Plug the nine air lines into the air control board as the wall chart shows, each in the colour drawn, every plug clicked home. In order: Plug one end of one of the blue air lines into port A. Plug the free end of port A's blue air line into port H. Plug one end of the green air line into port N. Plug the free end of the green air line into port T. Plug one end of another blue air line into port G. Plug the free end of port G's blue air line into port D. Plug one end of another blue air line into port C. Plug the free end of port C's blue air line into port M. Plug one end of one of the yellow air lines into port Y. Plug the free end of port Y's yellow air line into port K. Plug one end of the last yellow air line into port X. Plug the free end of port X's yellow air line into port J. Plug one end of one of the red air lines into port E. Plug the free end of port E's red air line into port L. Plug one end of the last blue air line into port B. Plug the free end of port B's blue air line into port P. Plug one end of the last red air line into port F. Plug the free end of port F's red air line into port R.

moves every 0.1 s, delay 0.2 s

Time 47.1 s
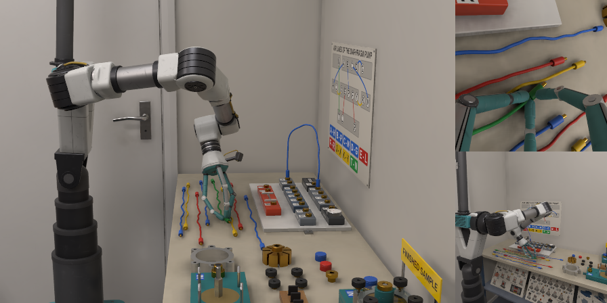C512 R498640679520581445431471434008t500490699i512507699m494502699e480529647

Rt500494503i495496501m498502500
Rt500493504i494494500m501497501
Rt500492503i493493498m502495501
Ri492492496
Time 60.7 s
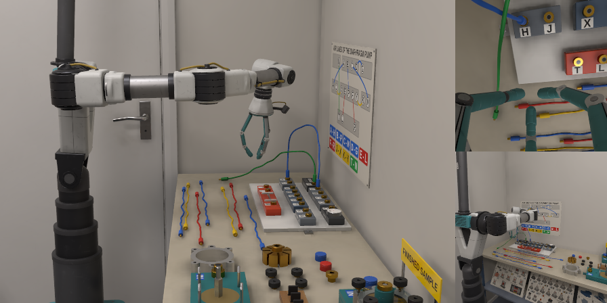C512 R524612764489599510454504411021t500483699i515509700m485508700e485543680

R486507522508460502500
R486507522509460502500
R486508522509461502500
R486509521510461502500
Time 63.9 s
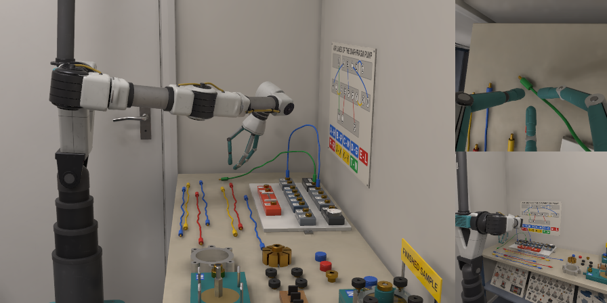C512 R505628789456588516583547470021t500483699i515509700m485508700e477560710

R489526502503502507500
R493520501501501504500
R496512500
hold
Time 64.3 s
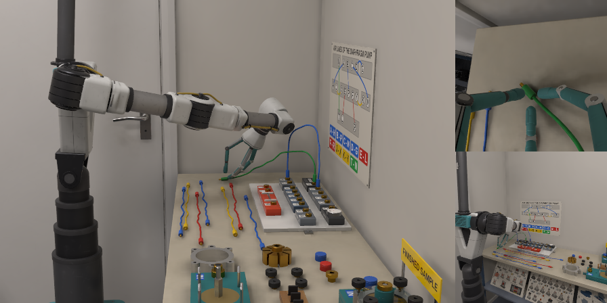C512 R502637790447582521577557470021t500483699i515509700m485508700e475567713

hold
hold
hold
Ri493496500m507496500
hold
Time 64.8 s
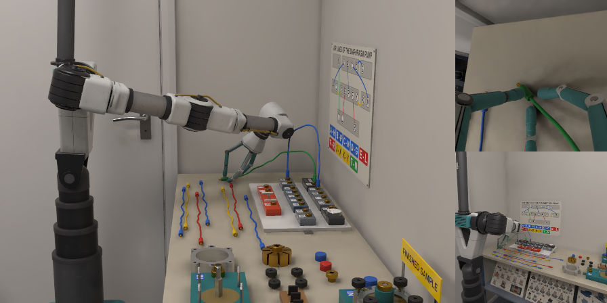C512 R501639790447582521576557470021t500483699i515509700m485508700e474567714

hold
Rm502499500
hold
R498499500
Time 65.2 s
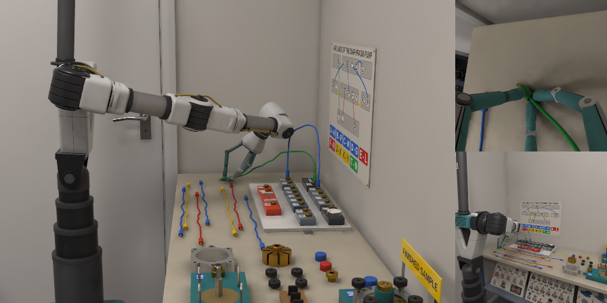C512 R501639790447582521576557470011t500483699i508505700m492505700e474567714

hold
hold
hold
Rt500505500i495497500m505497500
hold
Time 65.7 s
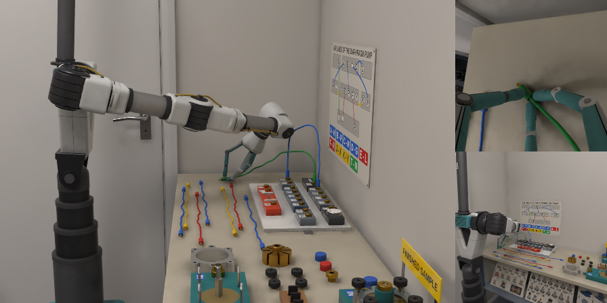C512 R501639790447582521576557470011t500483699i509505700m492505700e474567714

Rt500505500i494497499m506497499
Rt500500499i493497499m508496499
Rt500499500i492497499
Rt500502500i495498498m505498498
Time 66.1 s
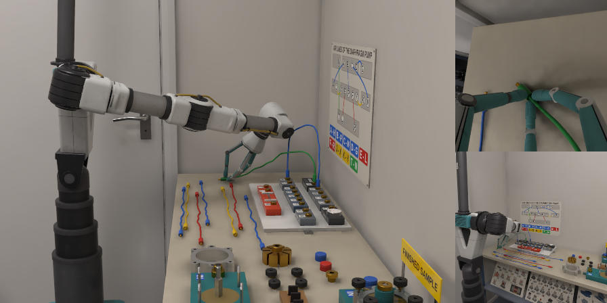C512 R501639790447582521576557470007t500487700i508503701m493503701e474567714

Rt500509498i487495494m513494494
Rt500510497i486495493
R499493500i486495494
R501483499
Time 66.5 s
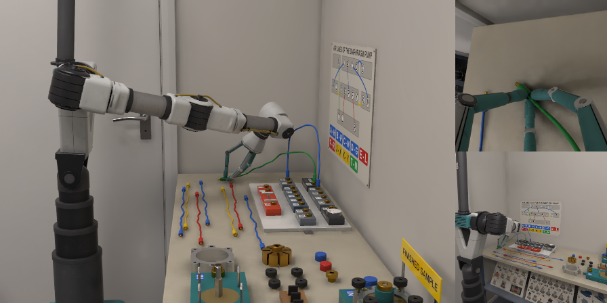C512 R501639790447582521576557470005t500489699i508502701m493502701e474567714

R505470495499500498500
R508460489498500494500
R513457479495500487500
R516458467491500478500
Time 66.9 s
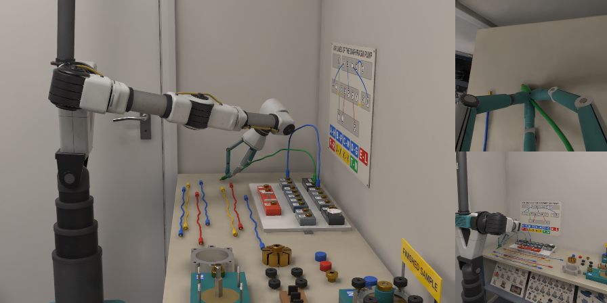C512 R503633789448583520577556469002t500492698i508501701m494501701e476564711

R517463457487500471500
R518469451485500467500
R518474449484499465500m514495494
R519476448484499464500t500505499i484494494m515494494
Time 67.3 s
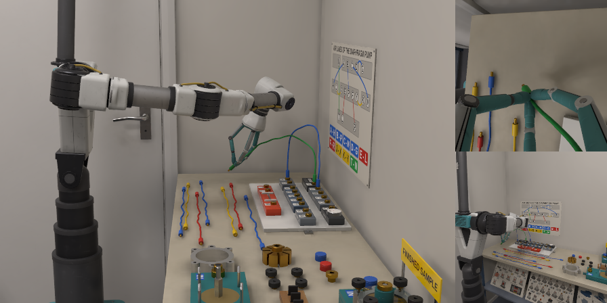C512 R510620777472595510588530464002t500492698i508501701m494501701e484551691

R519478449484499464500t500506498i483493493m516493493e501452464
R519480449484500464500t500507497i482493492m518492492
R520487451484500466500t500509497i480492492m519491491
R521497457486500471500t500510497i479491491m521491491
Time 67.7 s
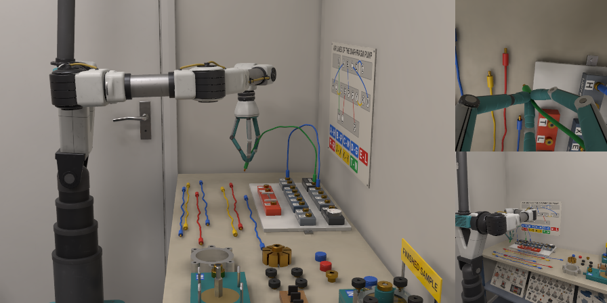C512 R520613758514599492592484464001t500493698i507501700m494501701e485535677

R519509467489500478500t500508498i481493492m519492492
R516519480494500487500t500503499i487496495m513495494
R511520490
hold
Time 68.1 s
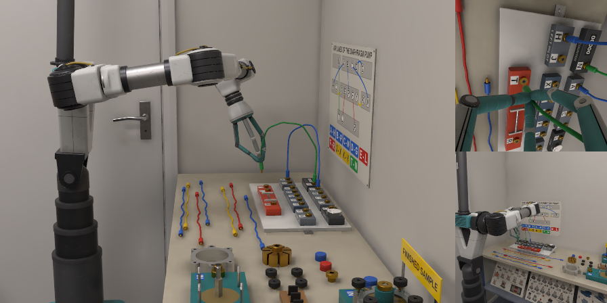C512 R529612743544587478581451468000t500493698i507501700m494501701e484529673

R501506499
R499501501
hold
hold
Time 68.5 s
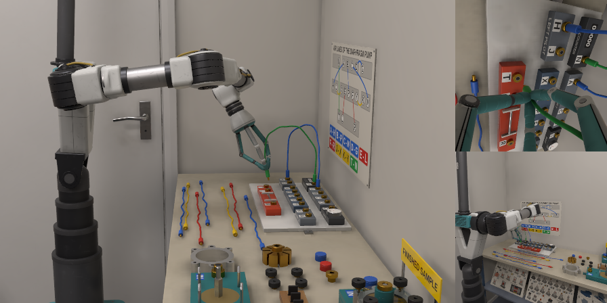C512 R532617741547585477580448469001t500493698i507501700m494501701e484531672

hold
hold
hold
R499498502
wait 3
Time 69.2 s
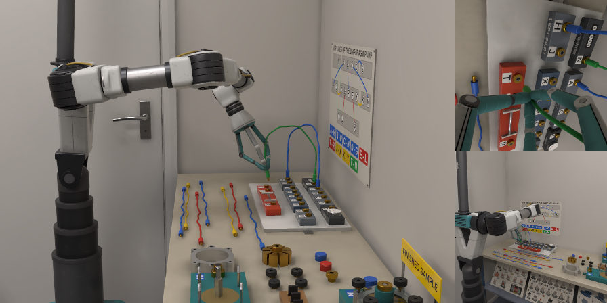C512 R532617741547586478580448469001t500493698i507501700m494501701e484531673

R500500501501500503500
R500502501502500506500
R500503502504500509500
R500504502504500510500
R500503502504500509500
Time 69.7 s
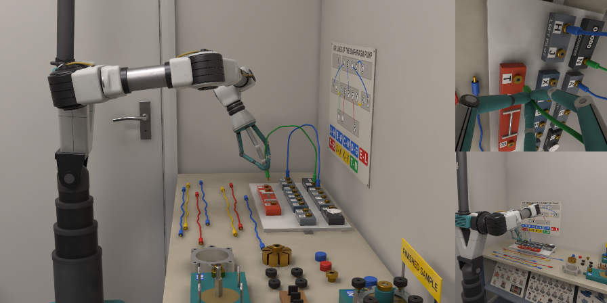C512 R532618741543588479582452468001t500493698i507501700m494501701e484532672

R500503502503500507500
R500503500
R500503499
R500503499
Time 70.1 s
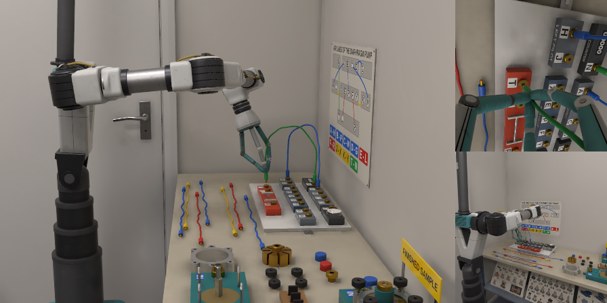C512 R531619742534592482586462466001t500493698i507501700m494501701e485534670

R500503499
R500504500
R499505501
R498504501m513494495
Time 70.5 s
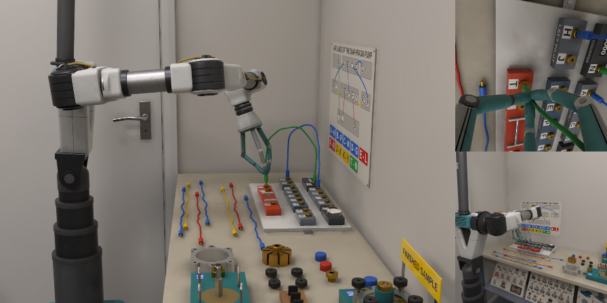C512 R532621741533593483586463466001t500493698i507501700m494501701e485535670

hold
hold
R499502500
hold
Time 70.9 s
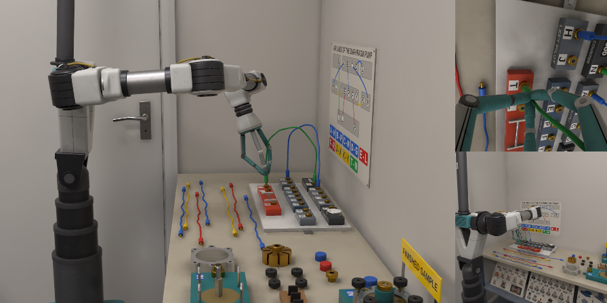C512 R532621742534593483586463466001t500493698i507501700m494502701e485536670

hold
R500503499503499506500
R502504497506499511500
R503504496509499515500
R504505495509498516500
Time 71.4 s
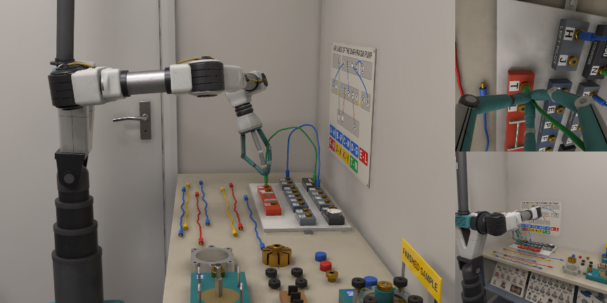C512 R532622742529595486588468466001t500493698i507501700m494502701e485537668

R502505497507499512500
Rt500504499i485494495m515493494
R499505500t500506498i484494493m516493493
Rt500507498i482493493m518492493
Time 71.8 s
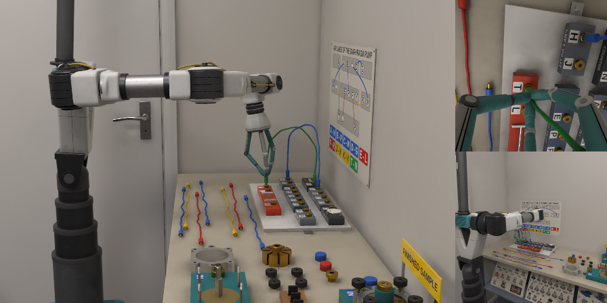C512 R532622741516599495592483465001t500493698i507501700m494502701e485540664

Rt500508497i481492492m519491492
Rt500509497i479491492m520490491
R498507500i478490490m522489490
R498510500t500511496i477490490m523489489
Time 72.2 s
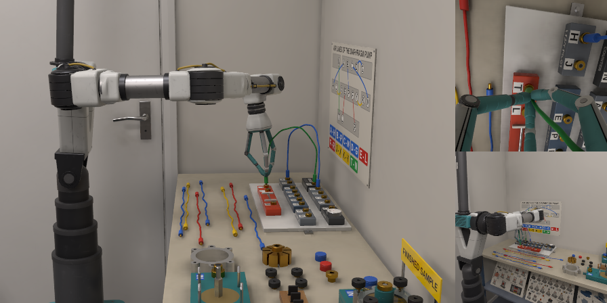C512 R532622741515599495592484465000t500494698i507501700m494502700e485541664

R498513500t500512496i475489489m524488489
R498515500t500513495i474488488m526487488
R498516500t500513495i473487488m527486487
R498514501t500514494i472486486m528485486
R497512501t500515494i470485486m529484485
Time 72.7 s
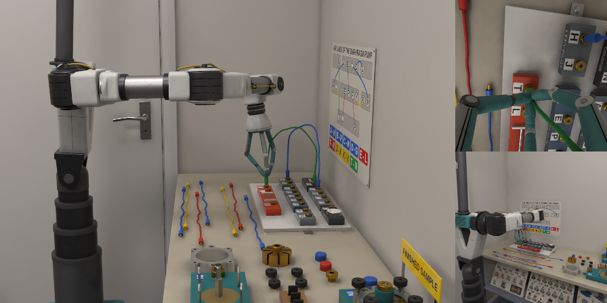C512 R532624741516599495592484465000t500494697i507502700m494502700e485541664

R498509501499499501500t500516493i469485485m531484484
R498505501t500517493i468484484m532483483
R498501501t500518492i467483483m533482482
R498498501t500519492i465482482m534481482
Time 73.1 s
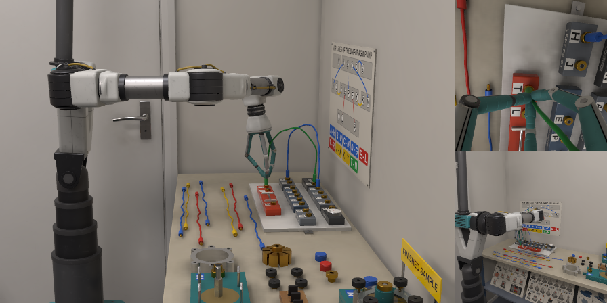C512 R532624741516599495592483465000t500494697i507502700m494502700e485541664

R498497501t500520491i464482481m536481480
Rt500521490i463481479m537480479
R497497501t500522490i462481479m538480478
Rt500523489i461480477m539479477
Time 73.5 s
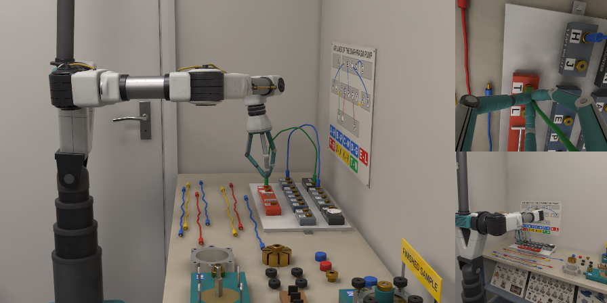C512 R532623741515599494592484465000t500494697i507501700m494502700e485541664

Rt500524489i460479477m540478476
Ri461480478m539479477
Ri460480477m540479476
Rt500526488i459479476m541478475
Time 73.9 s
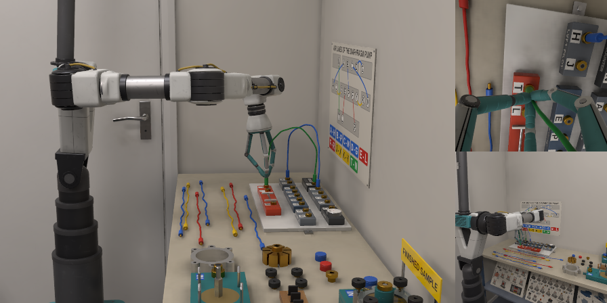C512 R532623741515599494592484465000t500494697i506501700m495502700e485541664

Rt500523490i463481479m537480478
R499499501t500509495i480491489m519490489
Rt500494501i501503498m499502498
Rt500489502i509508500m491507499
R495497502t500487503i510509500m490508500
R489493504t500493502i507506501m492506501
R481490506t500499500i502501500m498501500
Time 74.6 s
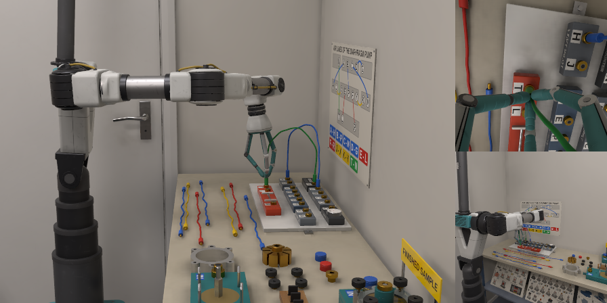C512 R532623741515599494592484465014t500486699i511506699m489506699e485541664

R473486508i499499500
R463483507501501500500i499499500m501499500
R455480504502503501500
R452478502506508502500
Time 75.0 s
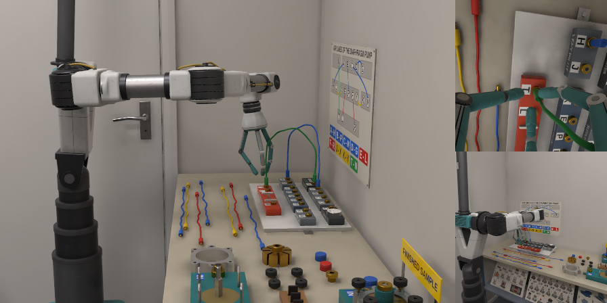C512 R526620743515599495592484465023t500482699i515509699m485509699e484539663

R455477502513515504500
R459482506518522506500
R463491510522525508500
R465501516522527510500
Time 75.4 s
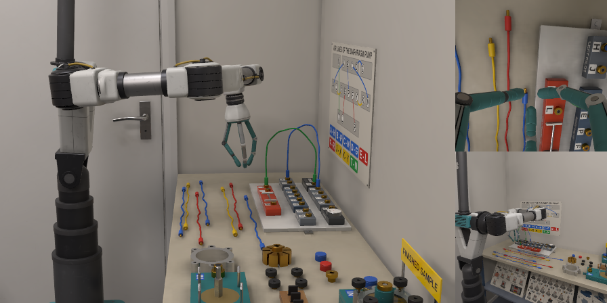C512 R510613744513599503588490454022t500482699i515509699m485509699e483537654

R465508520522527512500
R465513522522527513500e491530473
R465515522522526515500
R466518521522525516500
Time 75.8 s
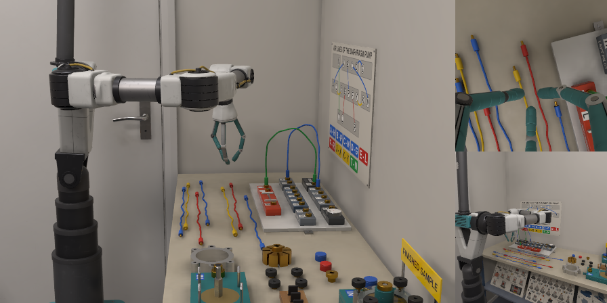C512 R498613751506597525569514429022t500482699i515509699m485509699e480546644

R467520521521525518500
R469522520520523519500
R472524518519522519500
R476524515517519518500
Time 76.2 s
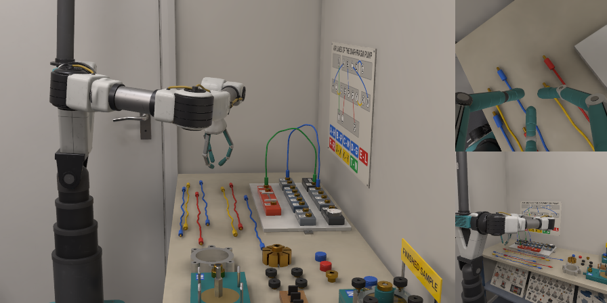C512 R487619759500588547541543420022t500482699i515509699m485508699e476558636

R480523513514516516500
R486517509510511512500
R491510506506506507500
hold
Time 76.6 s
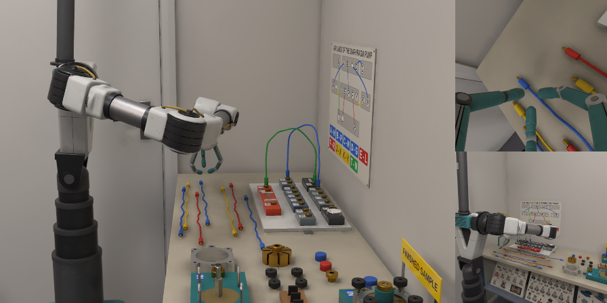C512 R479626765495577564512564424022t500482699i515509699m485508699e470571631

hold
hold
R498508510503499500500
R497517520506499500500
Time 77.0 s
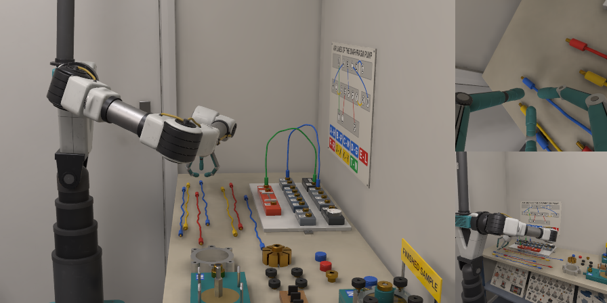C512 R477628766494574567507567426022t500482699i515509699m485509699e469572630

R497526525508499501500
R497528525508499500500
R497526518
R497522511
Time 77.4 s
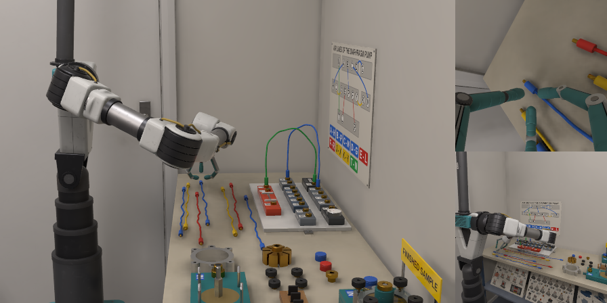C512 R477634772492570571507572431022t500482699i515509699m485508699e468580634

R498514505501500500500
hold
Rm499503501
Ri501504501m499505501
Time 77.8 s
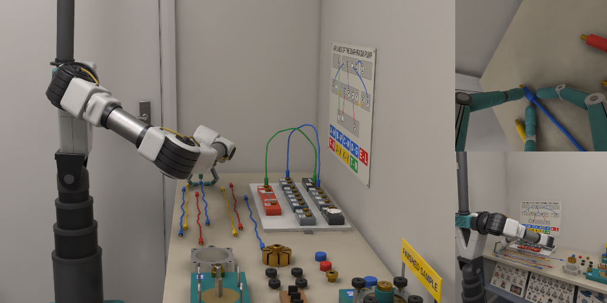C512 R476640776492567574508574433019t500482699i514506698m486505698e467584636

Ri501505502m499506502
Ri501506502
Ri489499502m511499502
Ri488501502m513502502
Ri487503502m514504502
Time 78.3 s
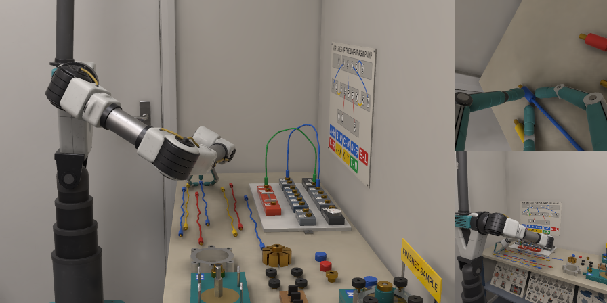C512 R476640776492567574508574434016t500482699i512504699m487504699e467585636

Ri488506500m513506500
Ri489508498m512509498
Ri489509495m510510495
hold
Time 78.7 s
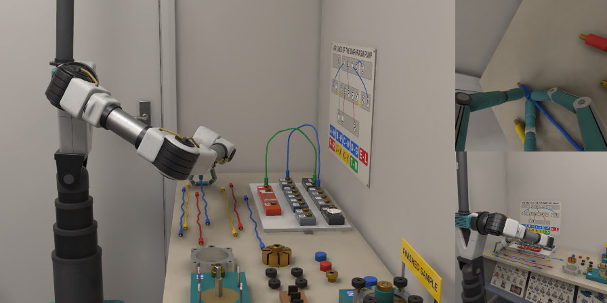C512 R476640776492567574508575434008t500482699i507503702m494503702e467585636

hold
hold
hold
Rt500504500i501499500m499500500
hold
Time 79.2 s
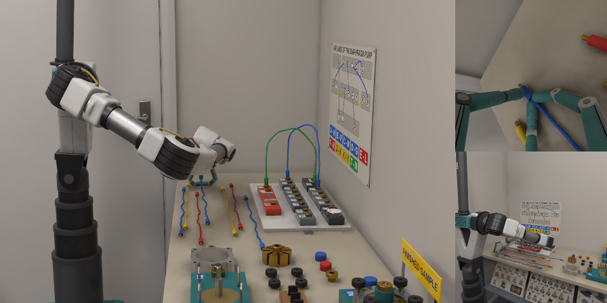C512 R476640777492567574508575434010t500482699i506505699m493505699e467585636

Rt500504500
Rt500504501i500502501
Rt500506498i491497497m509498497
Rt500507497i490497497m510497497
R499496499t500507497i490496497e501494497
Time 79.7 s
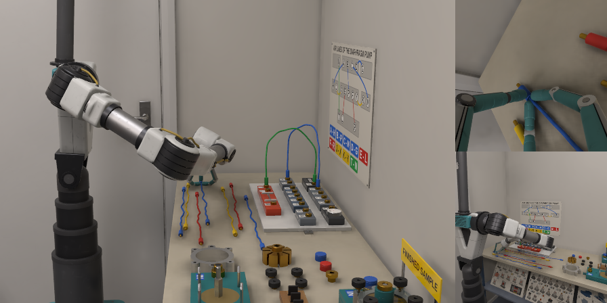C512 R476640776492567574508574434007t500487700i508502699m492502699e467585636

R499485497m510497497
R501472492499500499500
R505461486498499498500
R511457476495498496500
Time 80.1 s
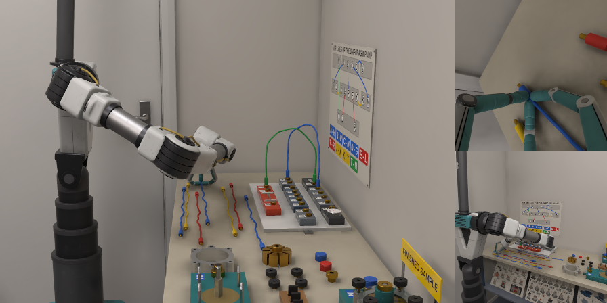C512 R476638776492567574507574433003t500490698i506502699m493502699e468582634

R519458466491496493500
R525463458487495490500
R529467453485494489500
R531469452484494488500
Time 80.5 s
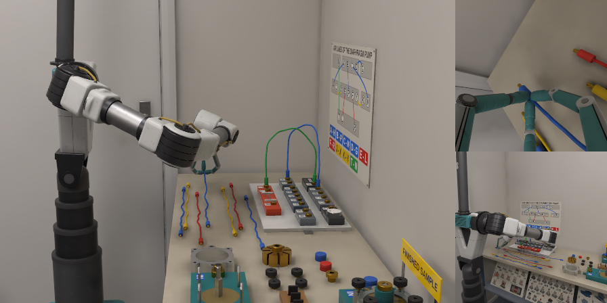C512 R481625766494572569513569429003t500490698i506502699m493502699e469570628

R532470451484494488500
R532471450483493488500e498462485
R532472450483493489500e497463487
R532472450483493489500
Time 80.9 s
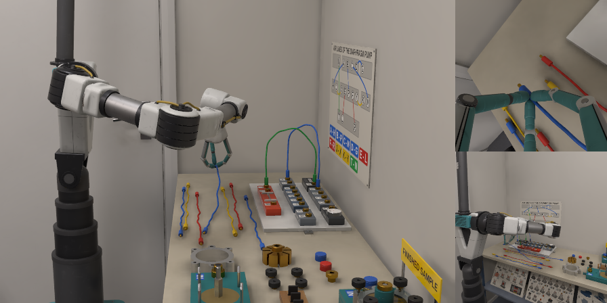C512 R492616749501584555527553420003t500490698i506502699m493502699e469557623

R532472451483493490500
R531472451482492490500
R532472451482492491500
R532472452482492491500
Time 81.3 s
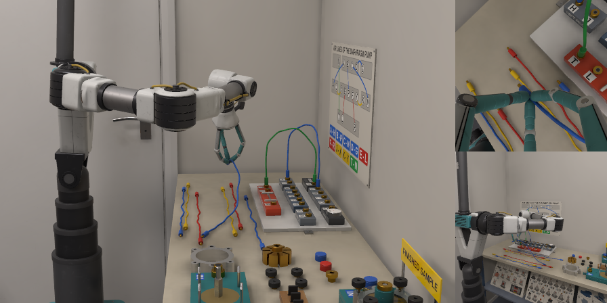C512 R504607730508592538540532414003t500490698i506502699m493502699e467546619

R533473451482492491500
R535476452481492491500
R539480455481492491500
R545488461480492492500e505479510
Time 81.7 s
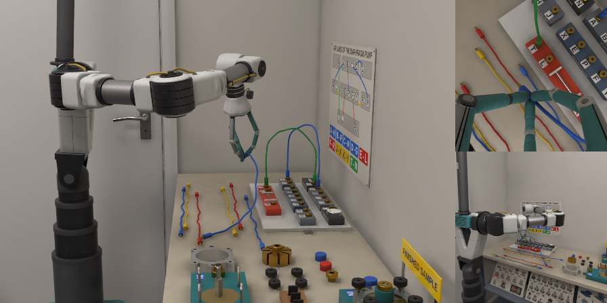C512 R516599712515597520551510414003t500490698i506502699m493502699e466538618

R551497467480491492500
R556506474479491493500
R559512479480492493500
R560516483480492494500
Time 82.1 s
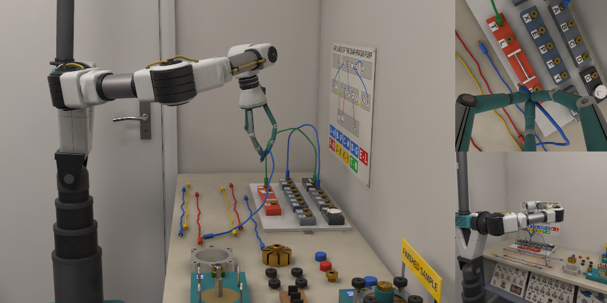C512 R533596697523597501559486420003t500490698i506502699m493502699e469532624

R560518485480492494500
R560520486481492494500
R559522486481493494500
R554525487483494495500
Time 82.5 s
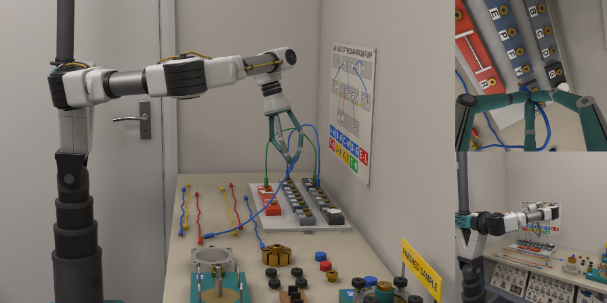C512 R554601690530594481565466432003t500490698i506502699m493502699e476532637

R546528488486495496500
R535530491491496497500
R523530494t500504499i489496496m512496496
R513523497t500505499i487495495m513495495
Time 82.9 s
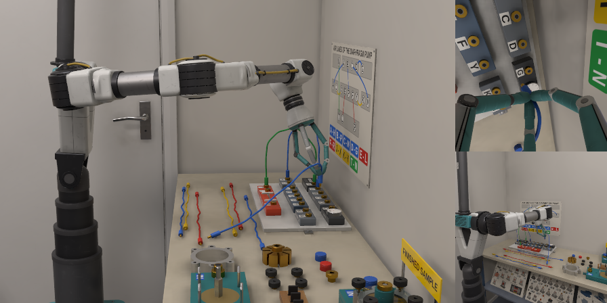C512 R572609684535587466567452444002t500492697i506502699m493501699e481536649

R505514499t500506498i486494494m514494494
Rt500507497i484493493m516493493
Rt500503499i489496496m512496496
Rt500502500i490496496m510497496
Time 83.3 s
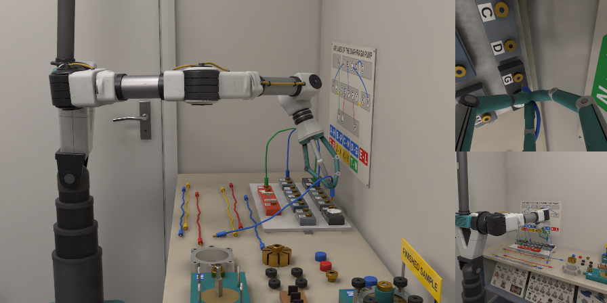C512 R577617683536586465567449446000t500493697i506501699m493501699e482539652

hold
R499500502
R498504504500500501500
R498508505501500502500
